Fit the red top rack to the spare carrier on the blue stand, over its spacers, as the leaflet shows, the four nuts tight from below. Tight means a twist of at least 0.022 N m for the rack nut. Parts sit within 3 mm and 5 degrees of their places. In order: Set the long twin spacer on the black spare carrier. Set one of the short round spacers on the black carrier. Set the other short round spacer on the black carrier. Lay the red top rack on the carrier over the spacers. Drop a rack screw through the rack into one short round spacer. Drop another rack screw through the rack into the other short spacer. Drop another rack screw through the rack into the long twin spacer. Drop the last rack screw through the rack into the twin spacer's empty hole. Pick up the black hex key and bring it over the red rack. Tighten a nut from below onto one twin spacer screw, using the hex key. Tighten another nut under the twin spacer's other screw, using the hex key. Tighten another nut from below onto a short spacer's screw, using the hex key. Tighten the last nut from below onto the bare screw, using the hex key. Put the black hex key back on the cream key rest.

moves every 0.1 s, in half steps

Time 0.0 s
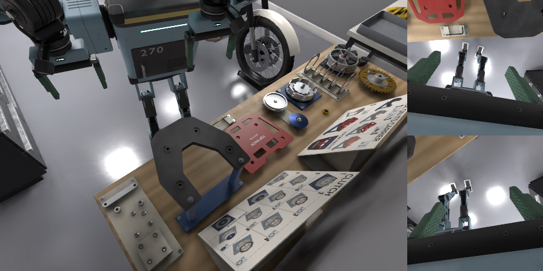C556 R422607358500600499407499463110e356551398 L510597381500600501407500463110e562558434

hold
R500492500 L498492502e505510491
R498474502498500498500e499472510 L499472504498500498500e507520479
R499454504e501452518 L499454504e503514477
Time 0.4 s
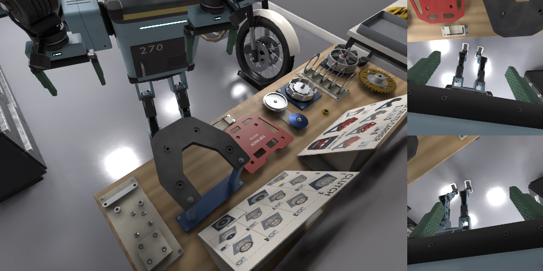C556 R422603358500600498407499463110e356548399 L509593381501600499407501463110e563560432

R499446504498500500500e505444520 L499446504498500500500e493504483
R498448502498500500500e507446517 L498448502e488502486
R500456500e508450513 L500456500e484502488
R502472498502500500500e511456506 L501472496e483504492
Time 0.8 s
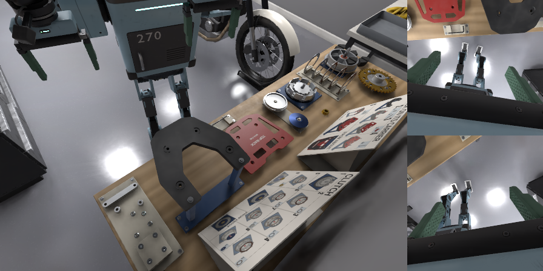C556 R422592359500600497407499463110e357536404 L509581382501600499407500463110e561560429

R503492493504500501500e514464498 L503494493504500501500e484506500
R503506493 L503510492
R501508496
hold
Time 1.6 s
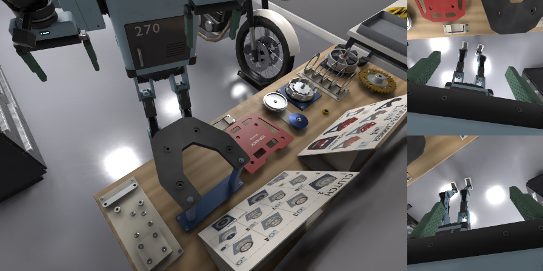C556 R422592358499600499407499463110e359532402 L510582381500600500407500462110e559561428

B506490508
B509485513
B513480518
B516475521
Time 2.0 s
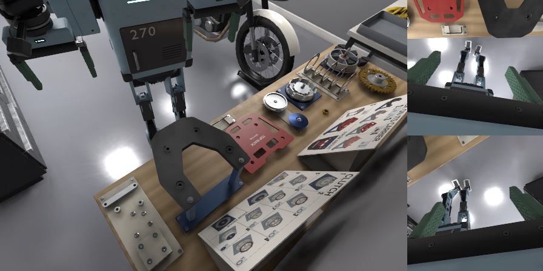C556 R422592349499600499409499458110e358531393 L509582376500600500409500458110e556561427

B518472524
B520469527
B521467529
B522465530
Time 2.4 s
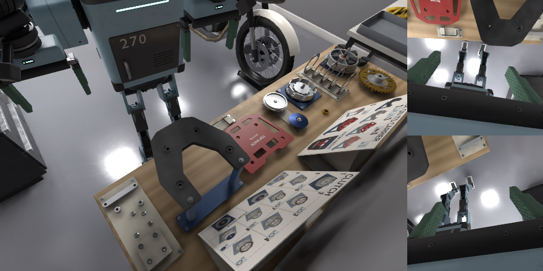C556 R424592333499600499413499451110e356531372 L507582367500600500413500451110e551561422

B523465530
B522466530
B521467528
B520469526
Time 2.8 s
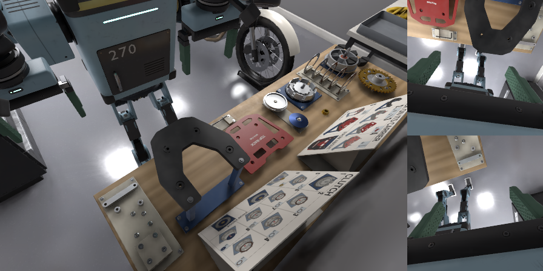C556 R426592315499600499418499443110e355532348 L507582357500600500418500443110e545561415

B518472524
B515476521
B512481518
B509485513
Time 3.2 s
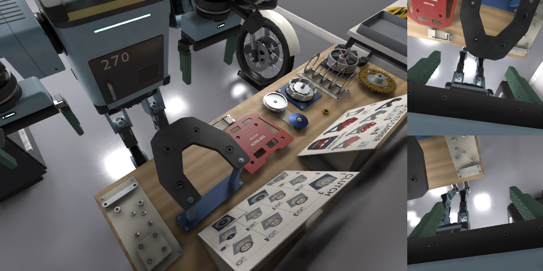C556 R429592304500600499421499438110e357531331 L507582351500600501421500438110e541561411

B506490508
B503496504
hold
hold
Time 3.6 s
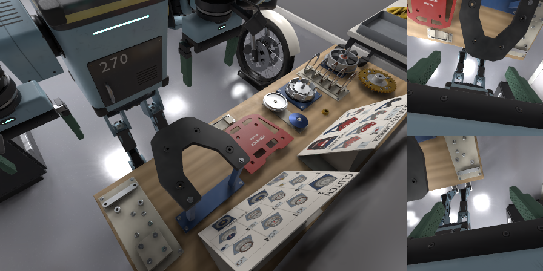C556 R430592302500600499422499437110e357531327 L507582350500600500422500437110e540561410

hold
hold
hold
hold
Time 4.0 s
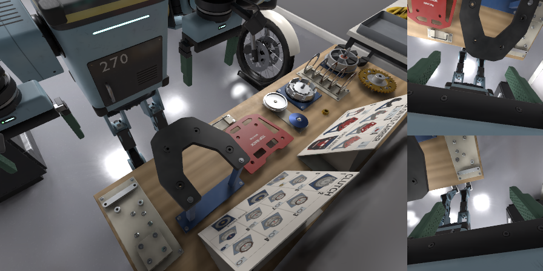C556 R430592302500600499422499438110e357531327 L507582350500600500422500437110e540561410

hold
hold
R498500498
R491500495500502500500
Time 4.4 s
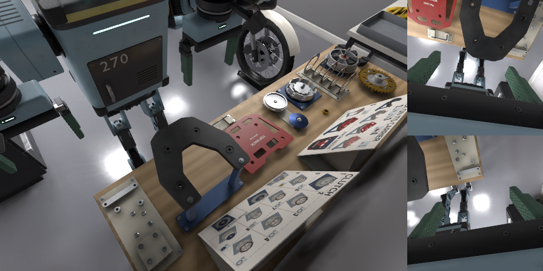C556 R430592302500600499422499438110e357532327 L507582350500600500422500437110e540561410

R480500489500506498500
R469498484498510498500
R458500478498512498500
R450502475498516498500
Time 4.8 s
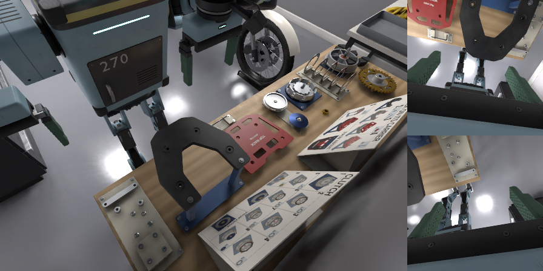C556 R422592298501600498417500444110e351534328 L507582350500600500422500437110e540561410

R441504472500518498500e453518511
R435508473499520496500e447524514
R430516476501522496500
R426526478503522495500
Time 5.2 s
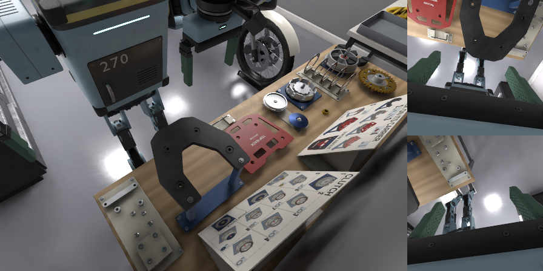C556 R407595292504600498409503458110e339540330 L507582350500600500422500437110e541561410

R430530480503520495500
R433542485505520495500
R440552490507518495500
R451560497509516495500
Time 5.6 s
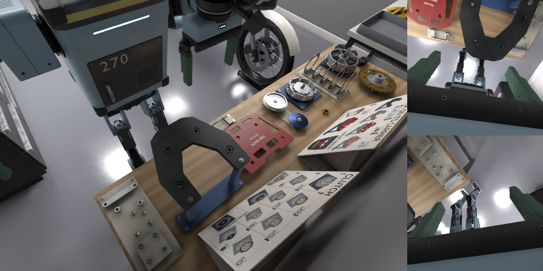C556 R393605289509600502404509472110e325555331 L507582350500600500422500437110e541561410

R466566501511512494500e465578495
R483570507511508494500e474584490
R500574512512506496500e485594482
R516574516512500496500e502594473
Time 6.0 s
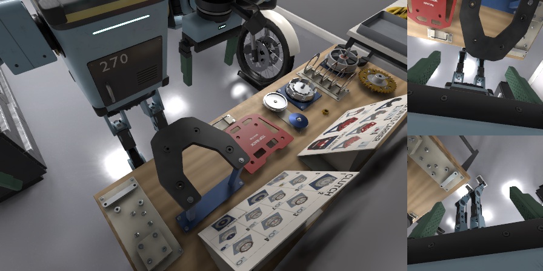C556 R390621291514598510403516479110e319574329 L507582350500600500422500437110e540561410

R531570518512496496500e512588468
R546566522510492499500e526588468
R558558526506488499500e537582462
R569550529502484500500e551570458
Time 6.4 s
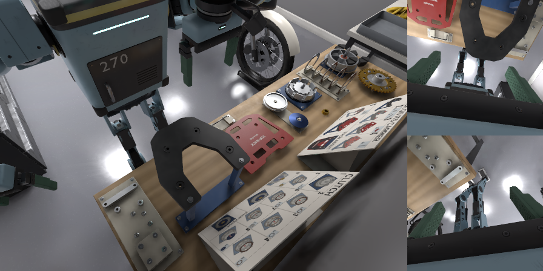C556 R401635296514597518405519474110e324594321 L507582350500600500422500437110e541561410

R573538528500482502500e555558460
R575532530498480502500e563550459
R575524530494480503500e567538460
R571518530492480503500e568528464
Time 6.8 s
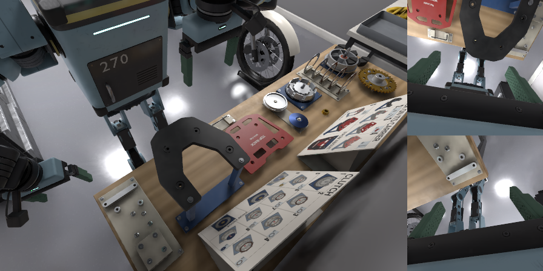C556 R418642302509598517410515459110e338605312 L507582350500600501422500437110e541561410

R569508529490480503500e568516466
R562504525489480506500e566506468
R556502524488482504500e563504475
R548498521488484504500e556500480
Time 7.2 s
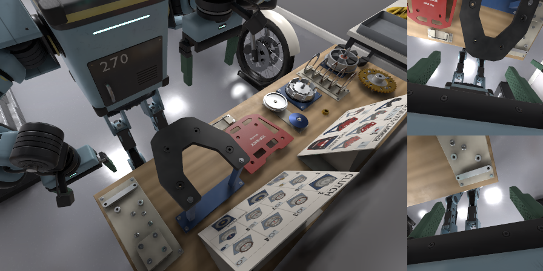C556 R431642308504599510417508446110e353607305 L507582350500600500422500437110e540561410

R539498519488486504500e550496483
R535498515488488504500e544494486
R528496512490490501500e537492489
R522496509492492501500e527492492
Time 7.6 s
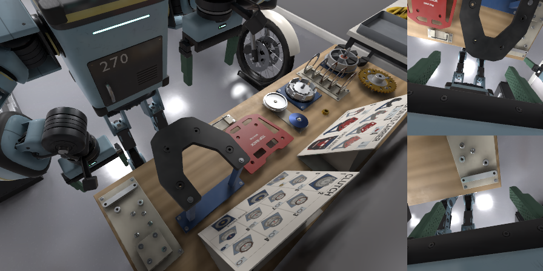C556 R438642311501600502422501438110e363606302 L507582350500600500422500437110e540561410

R513498508496494501500
R507498503498498500500
R502500502
hold
hold
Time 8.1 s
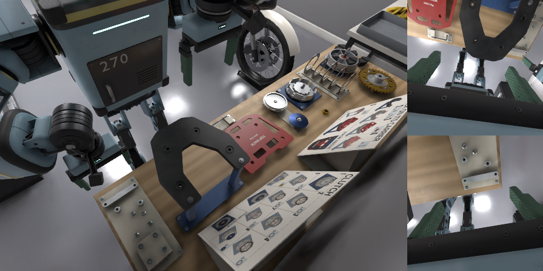C556 R440642312500600500423500437110e366606301 L507582350500600500422500437110e540561410

R498504500500494500486 L505506503
R496526501500470500500 L521540521e530498538
R492550503500446500475 L539576543e551492575
R493560505500436500500 L548592554e553496585
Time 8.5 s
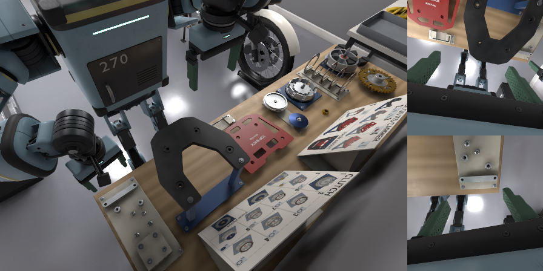C556 R439647312500600500438500421083e364608302 L511591354500600500422500437110e546561418

R493558505500432498486 L550592555e550520578
R490560503500432498500 L548592554e546542568
R490562503500434500486 L548594552
R492560503500434500500 L548592552500498500500
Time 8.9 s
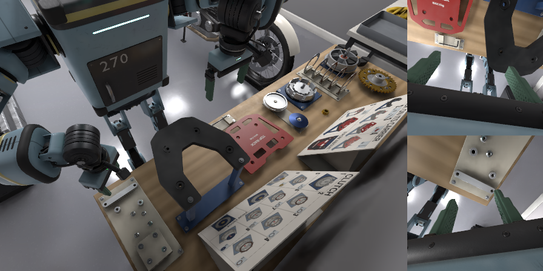C556 R437661313500600500485500401056e361612304 L522612367500600500422500437110e557568434

R492558503500434498486 L548594552
R490558503498434498500 L548592552
R490560503498434498486 L548592554
R490560503500434500500 L548592552e514540569
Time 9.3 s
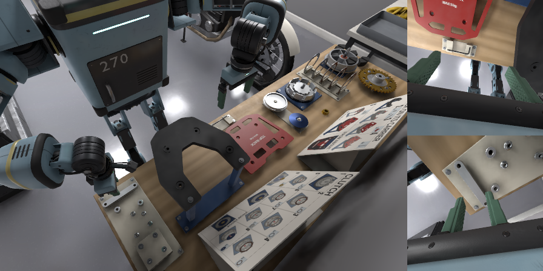C556 R435674314500600500536500407029e359615306 L533633379500600500422500437110e563580449

R492556503500438500500 L548594552
R496534503500462500500 L548592552
R498510502500486500500 L548594554
L548592554
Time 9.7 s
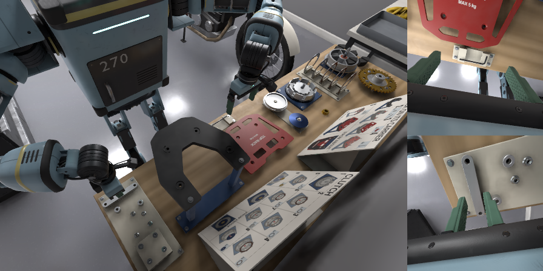C556 R434682314500600500562500422028e358617307 L543654390499600500422500437110e564589463

L544586550
L527552531
L509516509
hold
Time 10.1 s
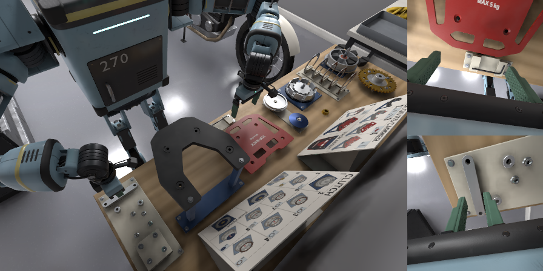C556 R434682314500600500562500421028e358617307 L549666397499600500422500437110e563594471

hold
hold
L500500500
R500510500
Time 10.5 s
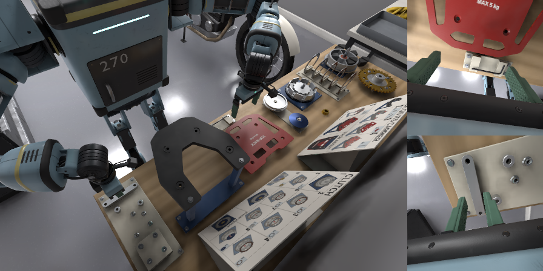C556 R434682314500600500562500421028e358617307 L549665397500600500423500437110e563594471

R500526500e502504500
R498536500 Le502494500
R500534498
R500530500
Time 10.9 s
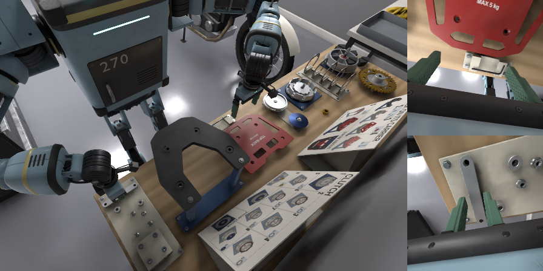C556 R433689314500600500562500421028e359619307 L549666397500600500423500437110e563593470

R502524500
R500518500
hold
hold
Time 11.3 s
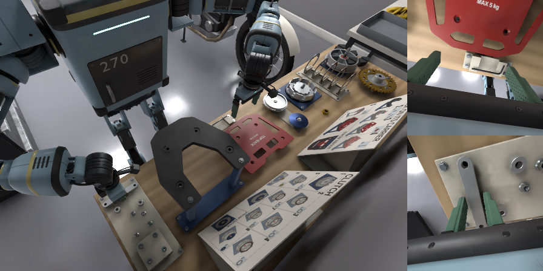C556 R433692314500600500562500421028e359621307 L549665397500600500423500437110e563593470

R500500500500500498472
hold
R500500500500500500500
hold
hold
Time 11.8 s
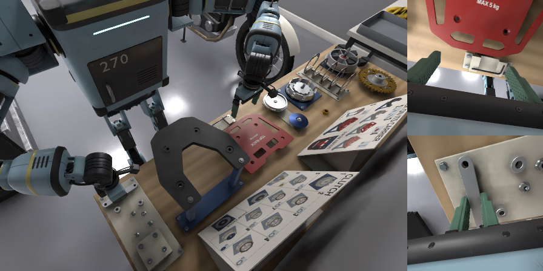C556 R433692314500600500562500421020e359621307 L549665397500600500423500437110e563593470

hold
R500458500
R502416500
R504394501
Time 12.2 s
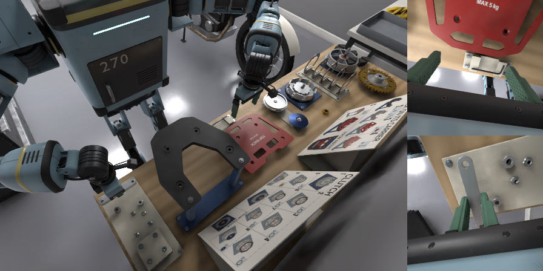C556 R434681314501600500562499421019e358617306 L549665397500600500423500437110e563593470

R508388501
R512378500500498502500e514452482
R514376502
R517378504
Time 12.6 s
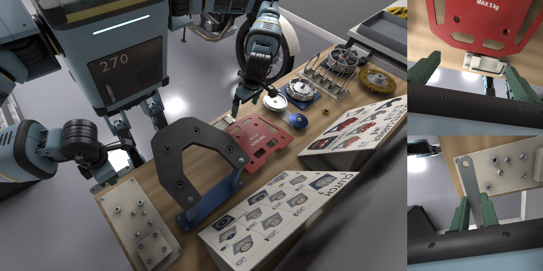C556 R437654314500600500562500422019e360607303 L549665397500600500423500437110e563593470

R521384507
R532400514500498500500
R548422523e564458483
R564450535e581454486
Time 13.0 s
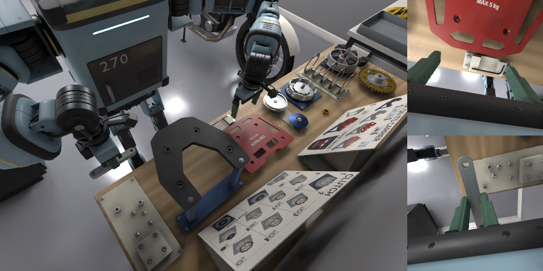C556 R445634319500600500563500422019e371599299 L549666397500600500423500437110e563593470

R579472545e592452491
R591490554e605468499
R597500557500500500500e614488508
R602504560e616498518
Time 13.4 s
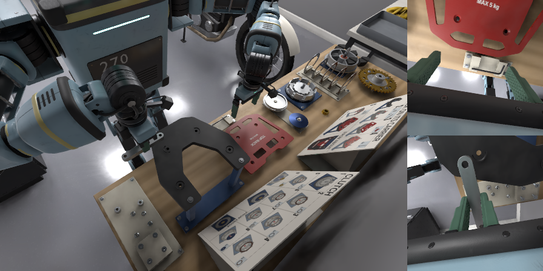C556 R466632330499600500563500422019e394592299 L549666397500600500423500437110e563593470

R602504560
R602504560500498498500
R593506557
R557502534
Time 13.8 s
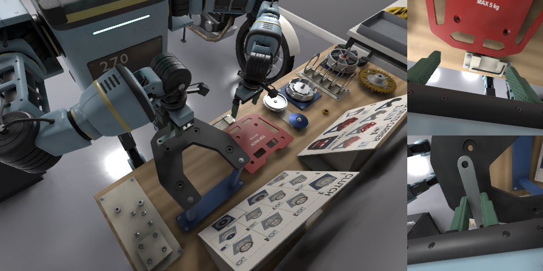C556 R487633343500600500564500423019e419592307 L549666397500600500423500437110e563593470

R518500510
R500500498
hold
hold
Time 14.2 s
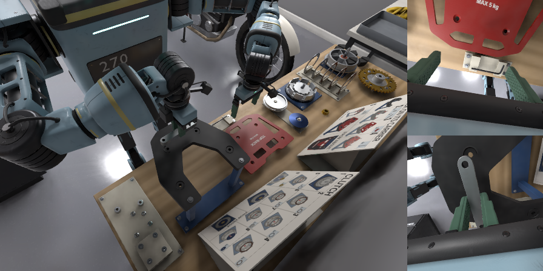C556 R487633343500600500564500423019e421592308 L549665397500600500423500437110e563593470

hold
R504516499500502500500
R508532499500504500500
R508534501
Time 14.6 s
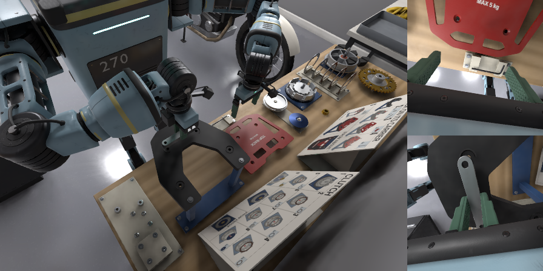C556 R488638343500600500562500422019e421594308 L549665397500600500423500437110e563593470

R506528501500502500500
R504520499
R500514500
R500508500
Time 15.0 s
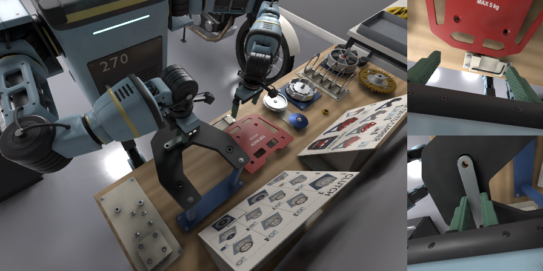C556 R489642343500600500562500421019e422597308 L549665397500600500423500437110e563593470

R500504500500500500510
R500500500500500500509
hold
hold
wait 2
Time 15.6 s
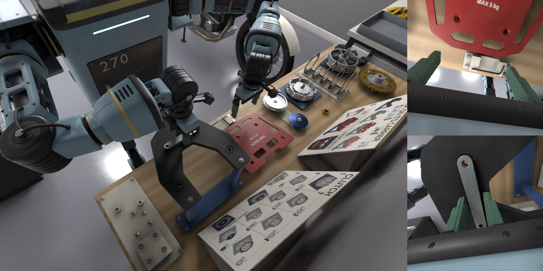C556 R489642343500600500562500421028e422597308 L549665397500600500423500437110e563593470

R495470497500502500500
R484444488500506500500e486464490
R452458462500518500500
R420486439500528500500
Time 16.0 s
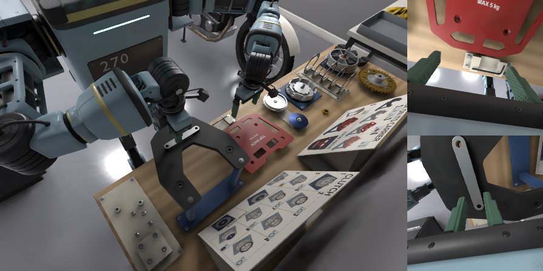C556 R482634337500600500554499416028e416592306 L549666397499600500423500437110e563593470

R400502423500534500500
R394508420500538500500
R398514424500538502500
R405522429500538502500e383506490
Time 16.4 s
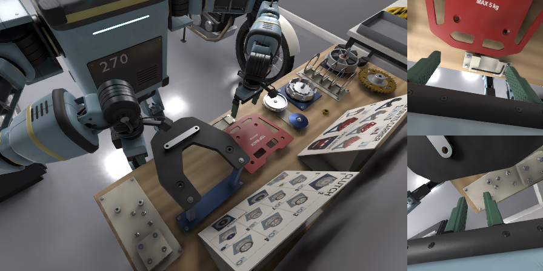C556 R459636320501600500528499404028e390595299 L549665397500600500423500437110e563593470

R418542437500542502500e395512499
R430562445500546500500e410522507
R441584456500548500500
R452596464500550500500
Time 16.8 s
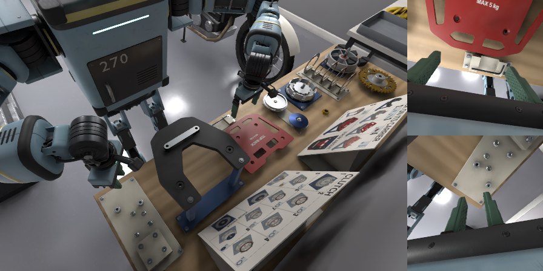C556 R444652309500600500493500400028e369599300 L549665397500600500423500437110e563593470

R459608468500552502500
R461612469500552500500
R462614471500552500500
R466604473500548500500e476528514
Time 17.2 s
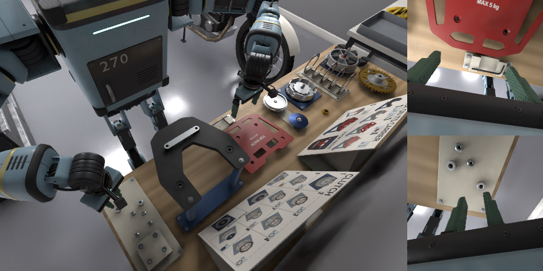C556 R435677302500600500454500411028e360609303 L549665397500600500423500437110e563593470

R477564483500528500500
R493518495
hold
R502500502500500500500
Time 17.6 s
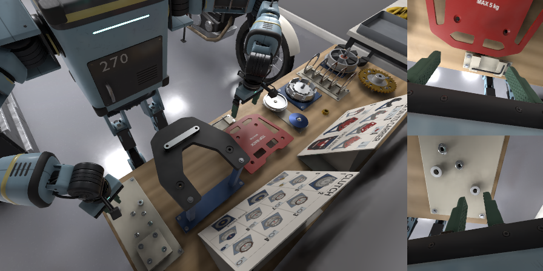C556 R433682301500600500447500415028e359610304 L549665397500600500423500437110e563593470

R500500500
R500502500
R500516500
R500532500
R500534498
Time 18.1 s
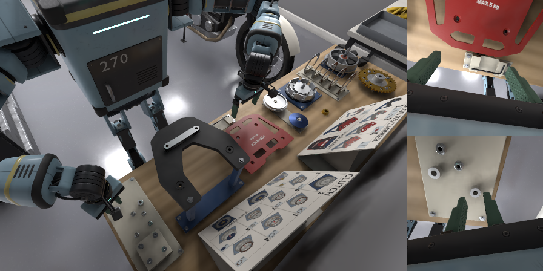C556 R433686301500600500447500415028e359612305 L549665397500600500423500437110e563593470

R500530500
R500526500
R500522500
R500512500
